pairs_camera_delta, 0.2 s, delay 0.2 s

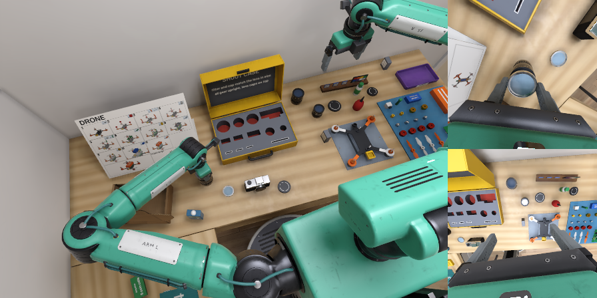R 387 -292 890, 8 40 91, 93 -35 8, 110. L -84 89 1053, 8 40 91, 54 75 -37, 58. Base. Camera 1097, -8 -40 -91

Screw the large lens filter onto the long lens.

R: position x=+0 y=+0 z=+0 rotation rx=+0.0 ry=+0.0 rz=+0.0 | L: position x=+1 y=+1 z=+4 rotation rx=+0.1 ry=+0.1 rz=+0.1 grip=-10 | base forward=+0 left=+0 turn_left=+0.0
